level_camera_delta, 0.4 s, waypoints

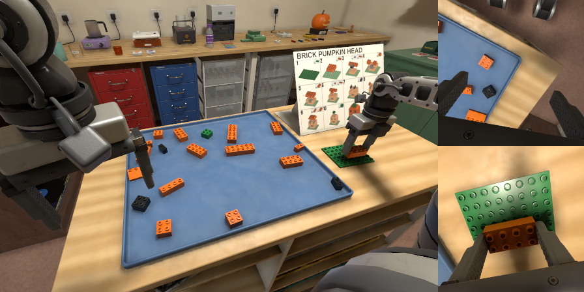R 433 401 488, -1 100 0, 97 1 22, 62. L -158 227 171, 0 100 0, -84 0 -55, 110. Base. Camera 1224, 0 62 78, 100 0 0

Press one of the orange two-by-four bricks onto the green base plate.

R499511501497500498490 L500500500 B500500500
